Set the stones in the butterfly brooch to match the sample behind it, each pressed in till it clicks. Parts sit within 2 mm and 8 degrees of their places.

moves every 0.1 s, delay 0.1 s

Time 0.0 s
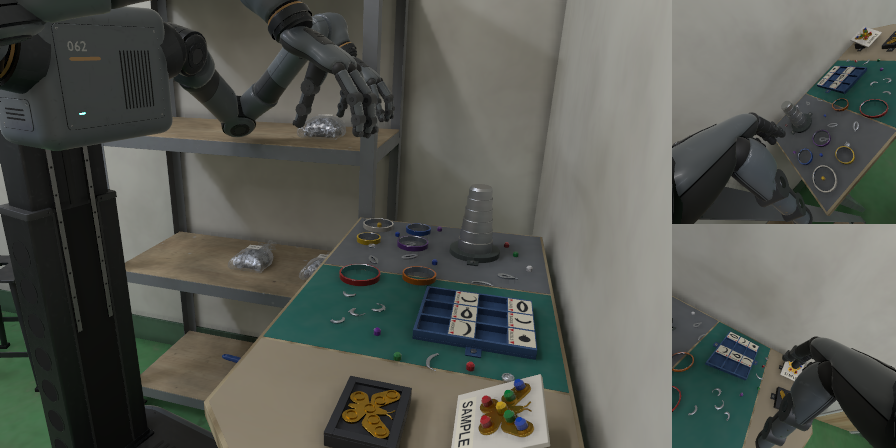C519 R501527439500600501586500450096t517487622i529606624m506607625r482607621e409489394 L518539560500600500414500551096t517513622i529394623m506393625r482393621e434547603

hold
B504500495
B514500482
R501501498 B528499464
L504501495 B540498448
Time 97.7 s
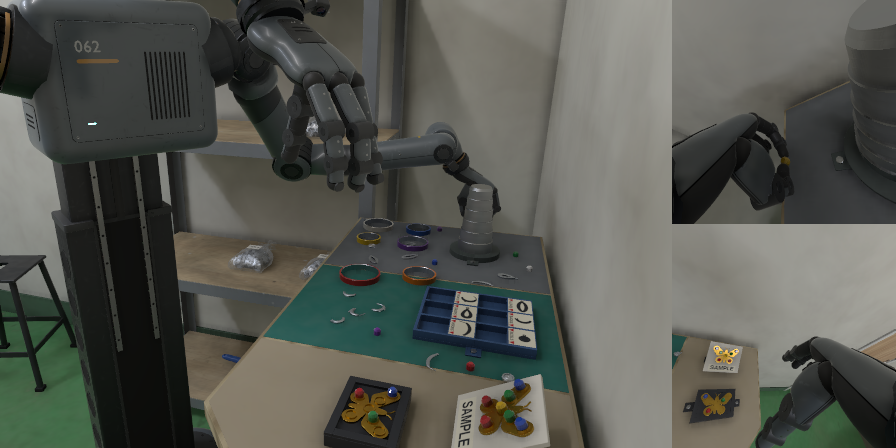C519 R499527372500600501564500423096t517487622i529606623m506607625r482607621e398489362 L590599546500600500400500492000t517466607i525442609m506456566r487459559e477562542

L500472500
L500481499
L500489500
hold
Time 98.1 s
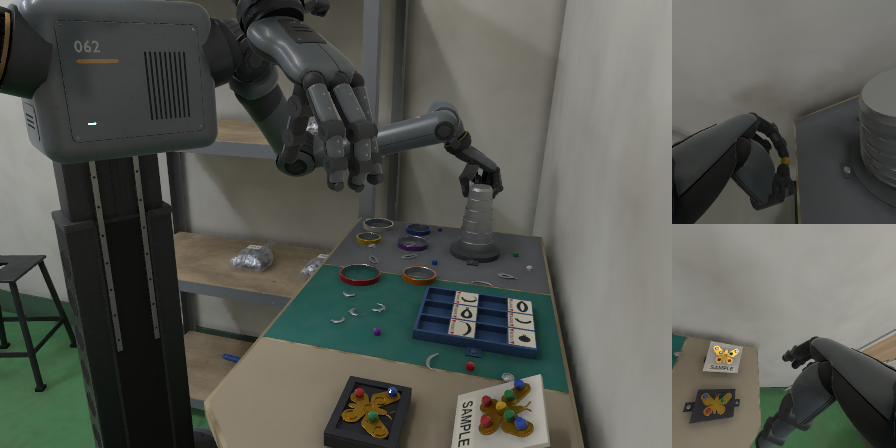C519 R499527373500600501564500423096t517487622i529606623m506607625r482607621e398489362 L590587546500600500400500492000t517466607i525442609m506456567r487458560e479560544

hold
hold
R500496500 L500496500
R500490500 L500491500
R499481500 L500483500
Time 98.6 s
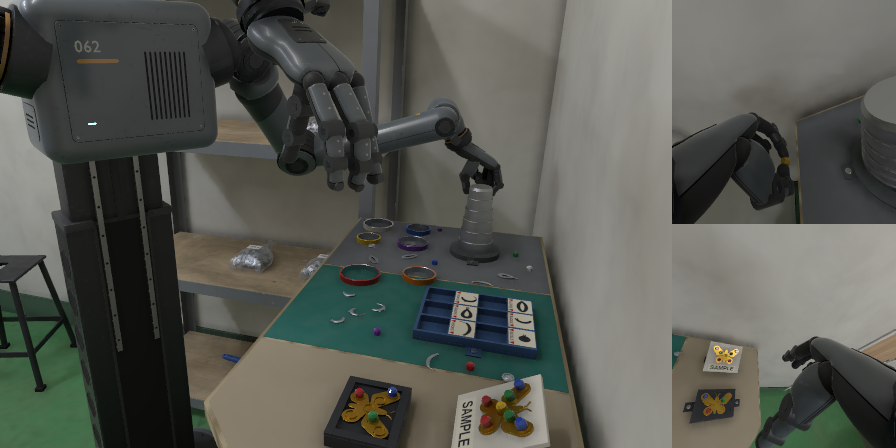C519 R499527372500600501564500423096t517487622i529606623m506607625r482607621e398489362 L590585546500600500400500492000t517466607i525442609m506456567r487458560e479559545

R499473500 L499475500
R500464500 L500467500
R500457500 L500462500
R499453501 L500463499
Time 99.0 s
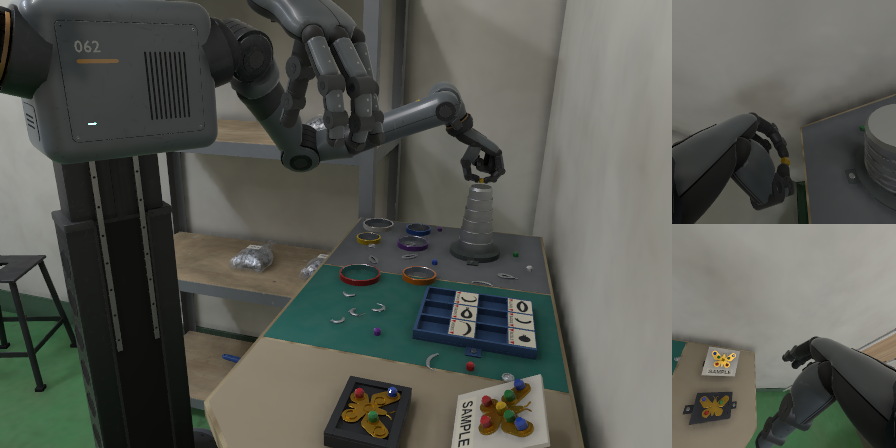C519 R499513372500600501564500423096t517487622i529606623m506607625r482607621e399482364 L590573546500600500400500492000t517466607i525442609m506456567r487458560e483556547

R499452501 L500469499
R500458500 L500484500
R500467500 L500497500
R500483501
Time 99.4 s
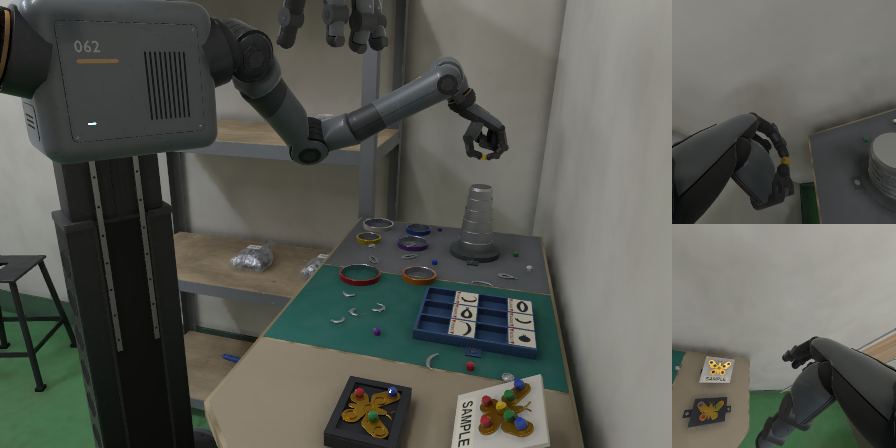C519 R499496372500600501564500423096t517487622i529606623m506607625r482607621e400475367 L590563546500600500400500492000t517466607i525442609m506456567r487458560e485554548

R500497500
hold
hold
hold
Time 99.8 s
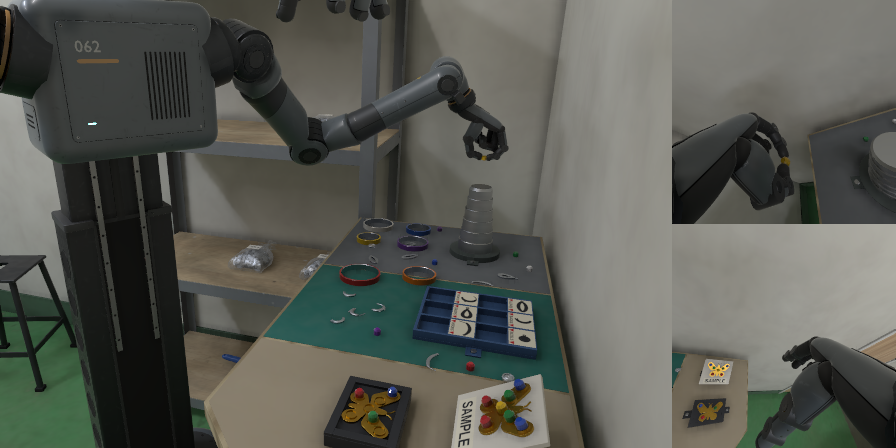C519 R499492373500600501564500423096t517487622i529606623m506607625r482607621e401473368 L590563546500600500400500492000t517466607i525442609m506456567r487458560e485554548

hold
R500501501
R500505500e501507500 L500504500e498503503
R500511500e501514500 L500511500e498510503
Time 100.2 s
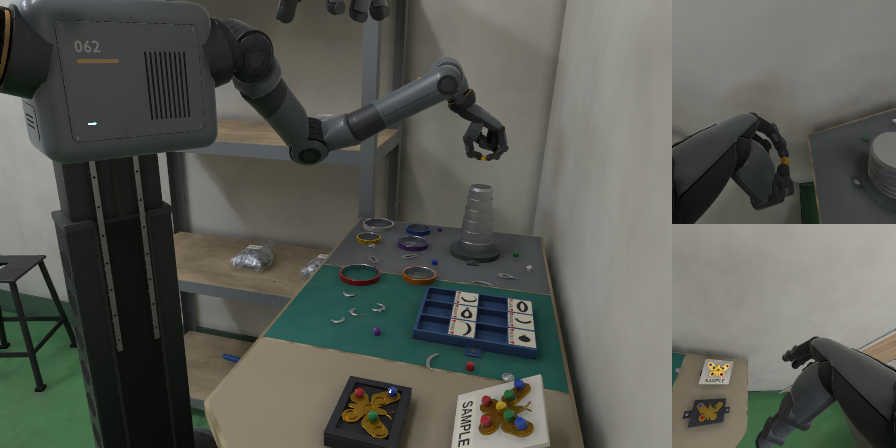C519 R499493373500600501564500423096t517487622i529606623m506607625r482607621e401473368 L590564546500600500400500492000t517466607i525442609m506456567r487458560e485554548

R500518500e500519500 L500518500e499518501
R500524500e499522499 L500524500e498522500
R500527500e499524499 L500528500e497524499
R500523500e500522499 L500524500e499522499
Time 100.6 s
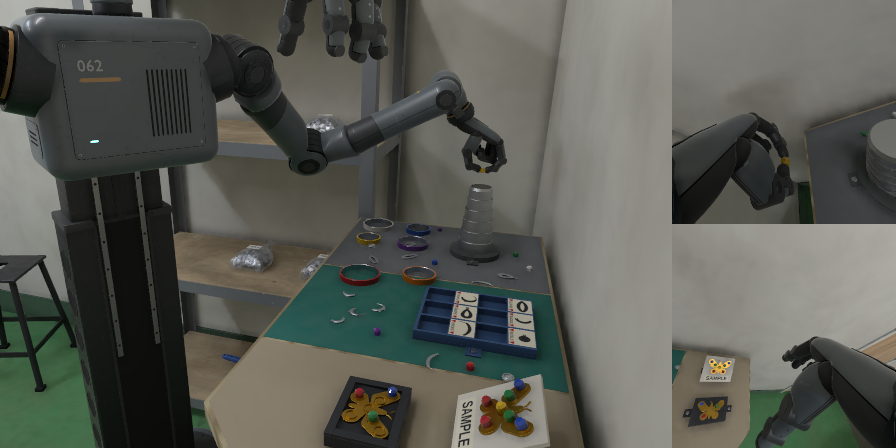C519 R499502373500600501564500423096t517487622i529606623m506607625r482607621e401481367 L590573546500600500400500492000t517466607i525442609m506456567r487458560e485560549

R500520500e500520500 L500520500e500521500
R499521500e500521500 L500520500e500521500
R499520500e500521500 L500520500e500521500
R500519500e500520500 L500520500e500521500
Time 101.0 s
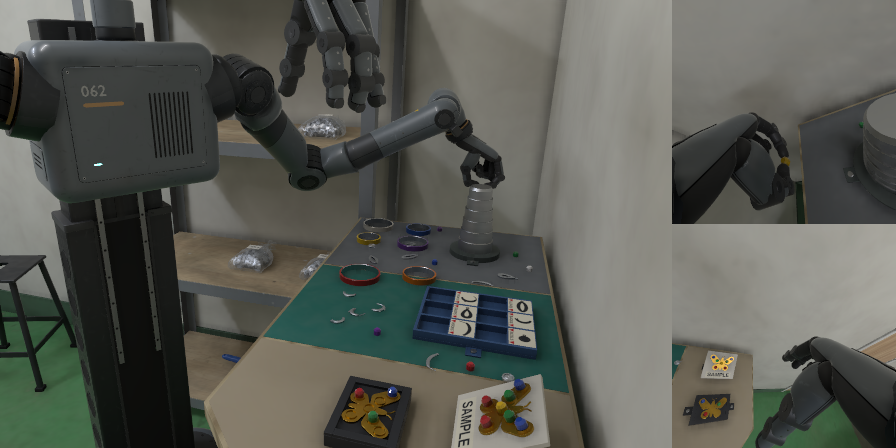C519 R499511373500600501564500423096t517487622i529606623m506607625r482607621e401490367 L590582546500600500400500492000t517466607i525442609m506456567r487458560e484570548

R500518500e501520501 L500518500e500520501
R500513500e501517502 L499513500e501518501
R500506500
L500500500
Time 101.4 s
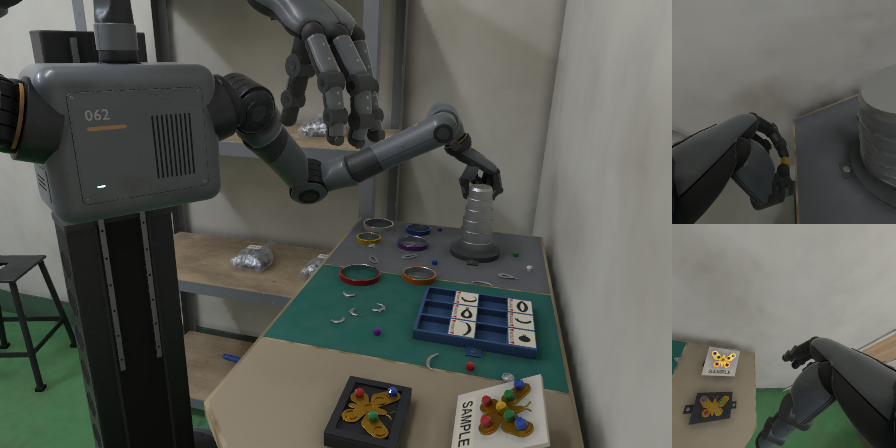C519 R499518372500600501564500423096t517487622i529606623m506607625r482607621e401499367 L590589546500600500400500492000t517466607i525442609m506456567r487458560e485578549

hold
hold
hold
L500496500
L500489500
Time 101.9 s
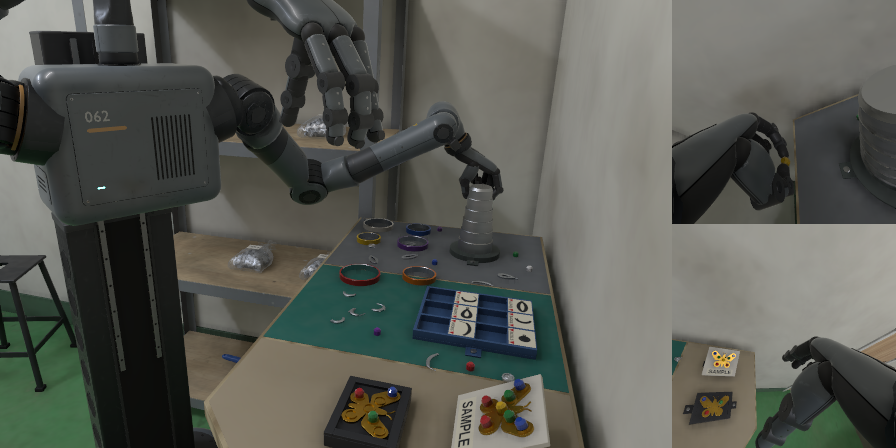C519 R499518373500600501564500423096t517487622i529606623m506607625r482607621e401499367 L590589546500600500400500492000t517466607i525442609m506456567r487458560e485578549

L499480500
L499472498
L499466490500501500500
L497464479
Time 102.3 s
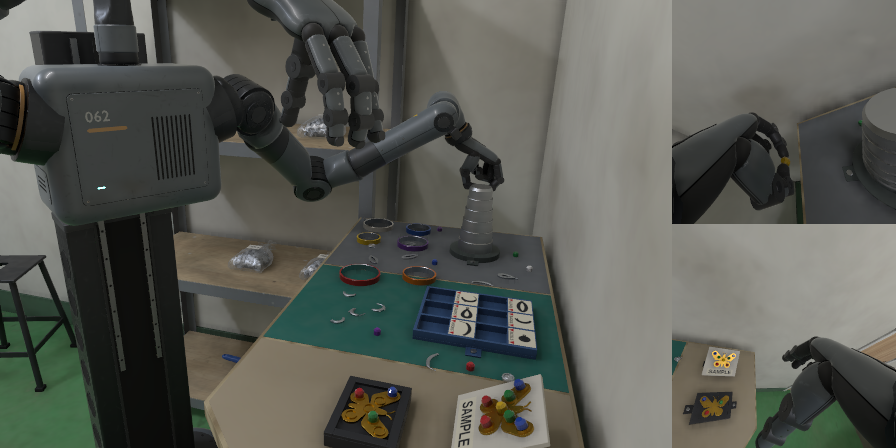C519 R499518373500600501564500423096t517487622i529606623m506607625r482607621e401499367 L590581546500600500400500492000t517466607i525442609m506456567r487458560e488576549

L495469465500501500500
L494475453
L492483448500501500500i500504498
L491487447500502500500i500504497
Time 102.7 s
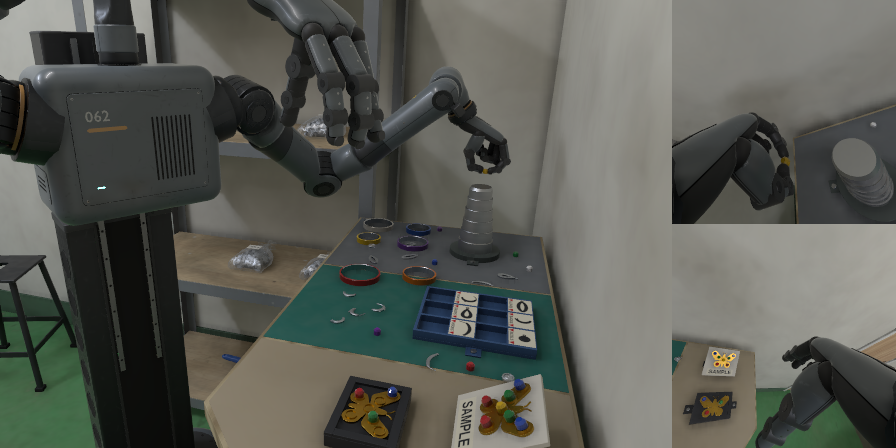C519 R499518373500600501564500423096t517487622i529606623m506607625r482607621e401499367 L588568532500600500400500493000t517466607i525442609m506456567r487458560e494573548

L489490447t501496499i500505497m500500499r500500499
L488491446500502500500t501495498m500500498r500499498e513497490
L487493446m500500497
L487495447499502500500t502494498i500506497m500499498r500499498
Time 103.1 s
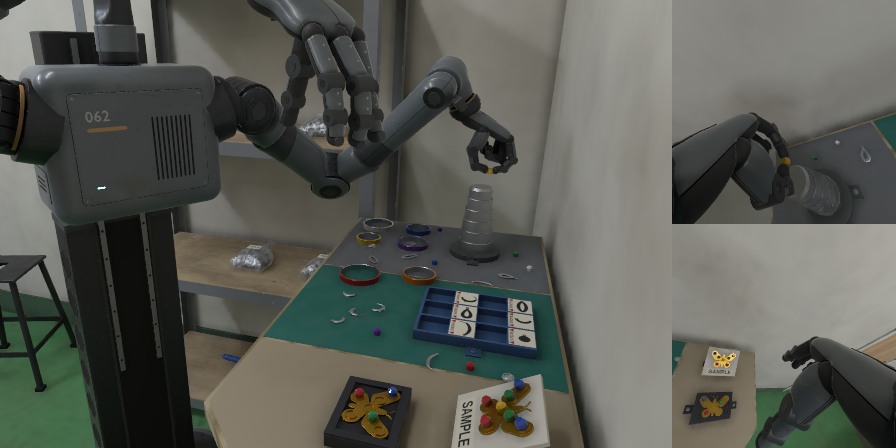C519 R499518372500600501564500423096t517487622i529606623m506607625r482607621e401499367 L582563506501600501400501496000t517466607i525443608m506456566r487458558e501572542

L486496446
L484497447500502500500m500500499e516495486
L483497447m500500499r500500499e517484495
L482498448500502500500e519473502
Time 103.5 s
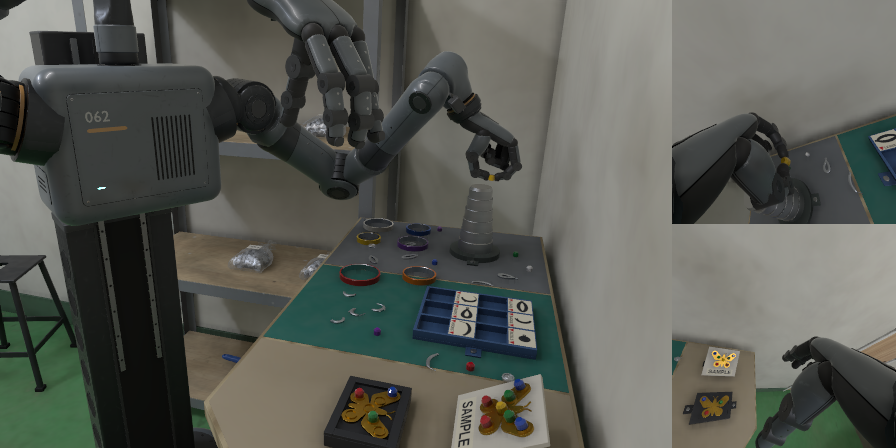C519 R499518372500600500564500423096t517487622i529606623m506607625r482607621e401499367 L577561485501600500400501498000t517465607i525443608m506455564r486457557e505571537

L481499449499502500500e520466505
L479501448499502500500e522461502
L478502448499502501500e523458496
L477502447499502501500e524456489
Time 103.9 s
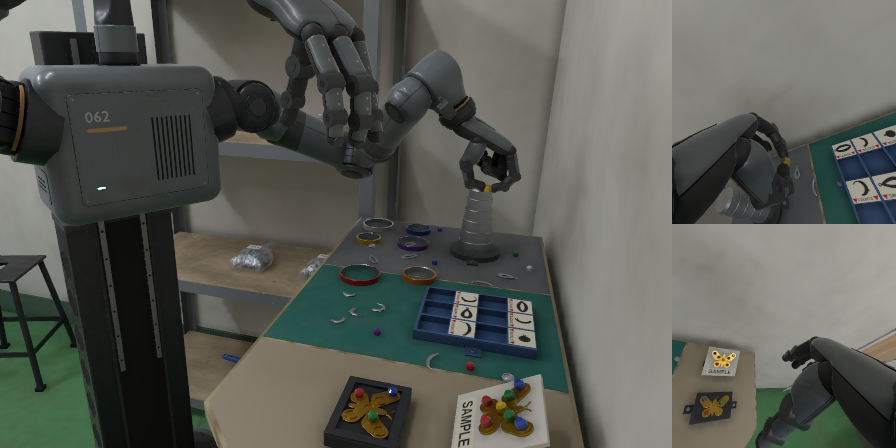C519 R499518373500600500564500423096t517487622i529606623m506607625r482607621e401499367 L568561463501600501400501500000t517465607i525443609m506455563r486457556e514558537

L476503448499502500500e522460484
L475504450499502500500e520469475
L474505451e518483467
L474506451498502501500e516488460
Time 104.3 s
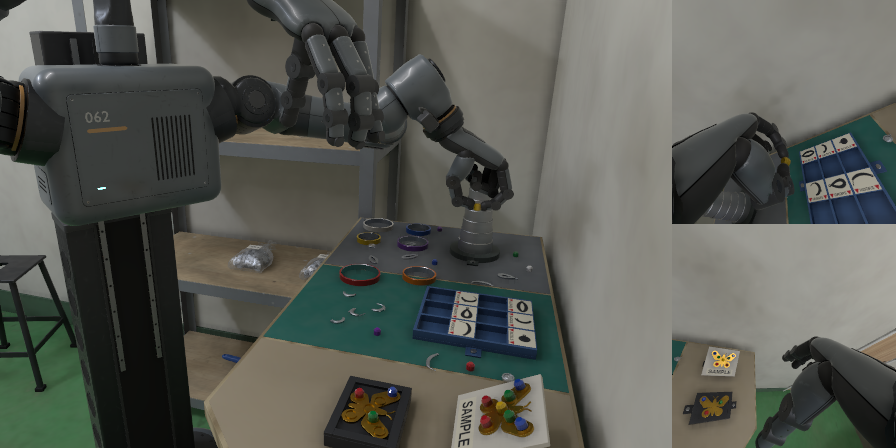C519 R499518372500600500564500423096t517487622i529606623m506607625r482607621e401499367 L557563442501600501400501502000t517465607i525443609m506455563r486457556e524541529

L473508451e513494458
L471509452499502500500e510497456
L470510453499502500500e508492457
L469511454499502500500e505491456
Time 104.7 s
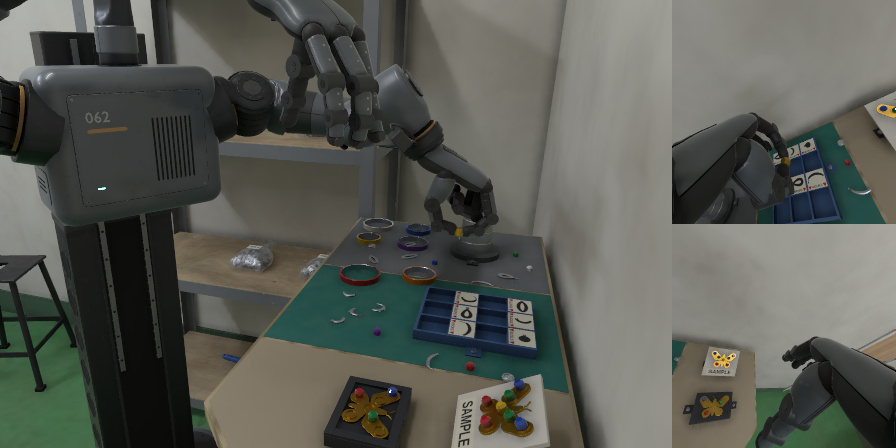C519 R499518372500600501564500423096t517487622i529606623m506607625r482607621e401499368 L545566421500600501400500504000t517465607i525443609m506455563r486457556e530538511

L469513455500502500500e502492455
L469515457500502500500e498496454
L468518458499502501500e495498456
L468521460499502501500e492501458
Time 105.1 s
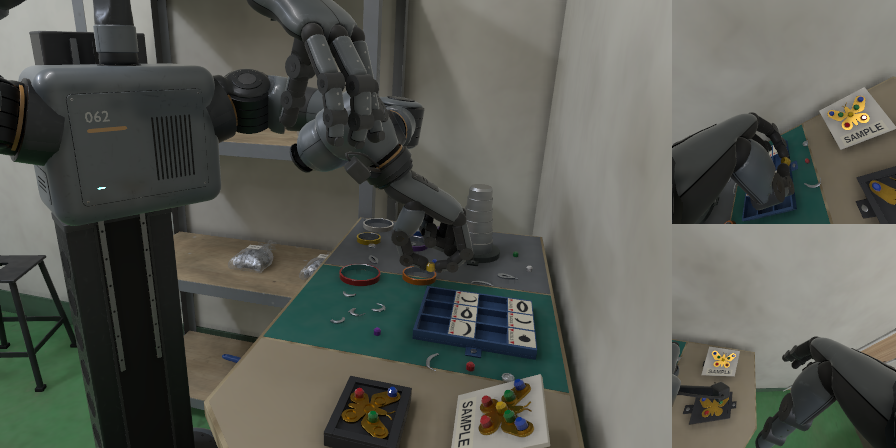C519 R499518372500600501564500423096t517487622i529606623m506607625r482607621e401499367 L532572402501600501400501507000t517465607i525443609m506455563r486457556e530535491

L468525462e489507460
L471528465499501500500e486513463
L474534470e485516469
L480537477500501500500
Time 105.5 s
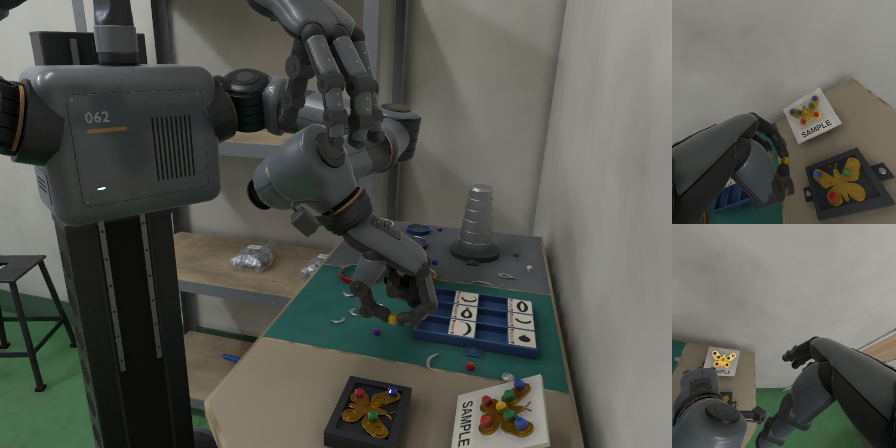C519 R499518372500600501564500423096t517487622i529606623m506607625r482607621e401499368 L518583385500600500400500509000t517465607i525443609m506455563r486457556e525537473

L487537486500501500500
L494532494
L499524499t501495498i500505497
L500515500t501497499i500503498
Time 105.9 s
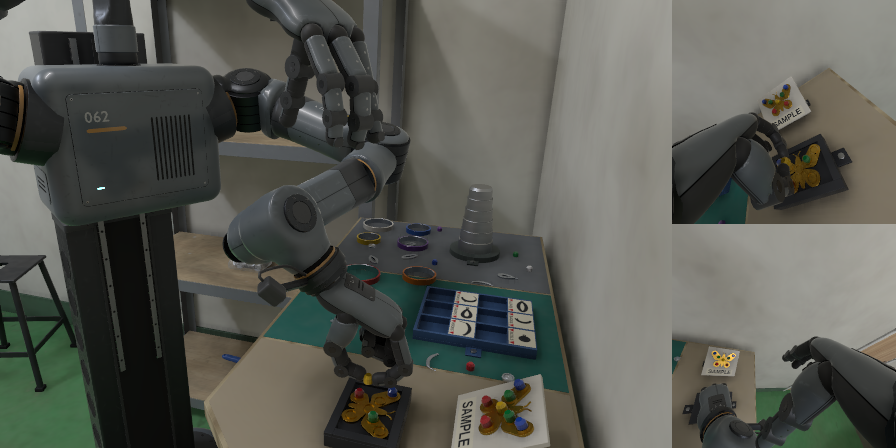C519 R499518372500600501564500423096t517487622i529606623m506607625r482607621e401499367 L512599378500600501400500510000t517465607i525443609m506455563r486457556e520545466

L500508501t501498499i500503499m500500502r500501502
L500503500m500501503
L500501500r500501503
Lt501497499m500500502
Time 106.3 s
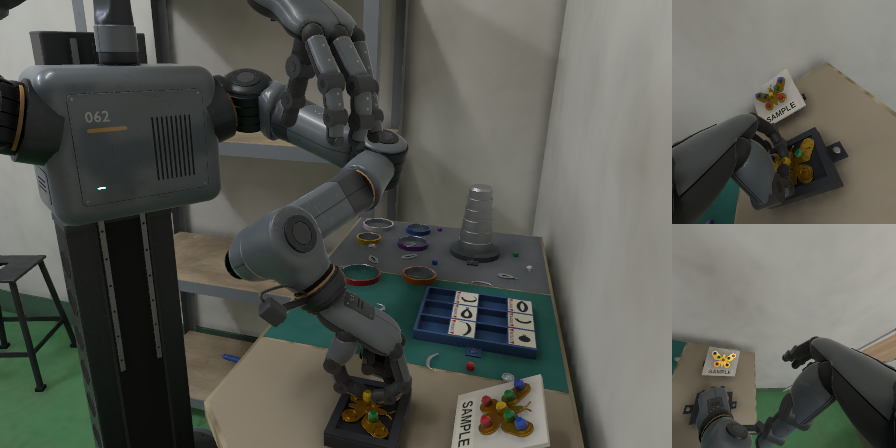C519 R499518372500600501564500423096t517487622i529606623m506607625r482607621e401499367 L512602379500600500400500510000t517466608i525443609m506455565r487458558e520546466

hold
hold
L501501501
L502502502
L501503501
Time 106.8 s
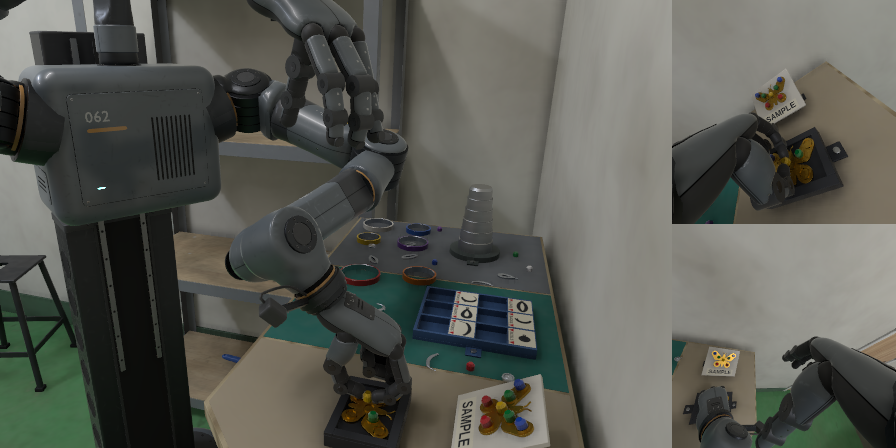C519 R499518372500600501564500423096t517487622i529606623m506607625r482607621e401499367 L512603379500600500400500510000t517466608i525443609m506455567r487458560e520547466

L500505500
L500506500
L500505501
L500504500
